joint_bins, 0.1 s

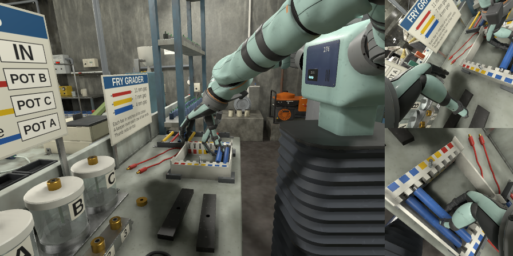R joints 82 29 -93 89 104 -80 111, 408 -11 931, -56 10 -82, 81 -14 -57, 14, tips 12 26 105, 18 52 106, 3 53 106. L joints 89 72 -100 117 -132 43 -138, 473 186 1045, 0 -1 -100, -88 48 0, 81, tips 13 10 103, 18 -89 104, 3 -90 105. Torso joints 350. Base. Camera 460 731 1229, 6 -96 -26, -100 -5 -4

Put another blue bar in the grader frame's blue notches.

126 127 128 126 126 129 127 0 128 128 128 128 128 128 128 128 128 128 128 128 128 128 128 128 255 128 128 128 128 128 128 128 128 128 128 128 128 128
